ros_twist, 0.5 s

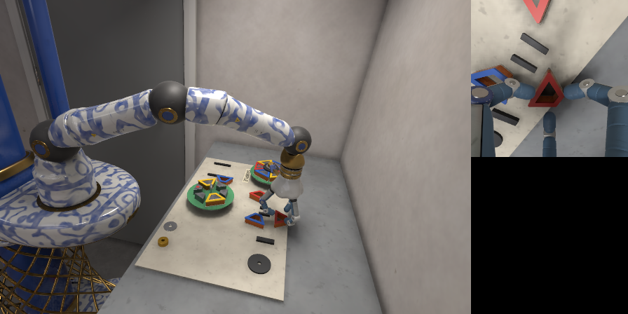R 664 134 33, 0 0 -100, 100 6 0, 42, tips 0 -29 133, 25 14 133, -25 15 133. Base. Camera 624 -524 561, -15 87 -47, 97 21 8

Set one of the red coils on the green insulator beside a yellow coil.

twist: {linear: {x: -0.001, y: 0.001, z: -0.014}, angular: {x: 0.00, y: 0.00, z: 0.00}}
gripper: {position: 0.040}
thumb: {thumb_x: 0.000, thumb_y: 0.005, thumb_z: 0.000}
index: {index_x: -0.002, index_y: -0.001, index_z: 0.000}
middle: {middle_x: 0.003, middle_y: -0.002, middle_z: 0.000}
cmd_vel: {linear: {x: 0.000, y: 0.000}, angular: {z: 0.000}}
